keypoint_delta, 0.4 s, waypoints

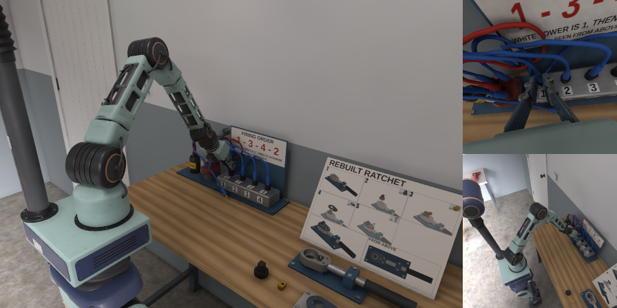R -1 622 1320, 37 74 56, 83 0 -55, 14. Base. Camera 737, 0 40 92, 100 -1 0

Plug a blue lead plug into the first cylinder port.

R500523501509506488487506503 B500500500
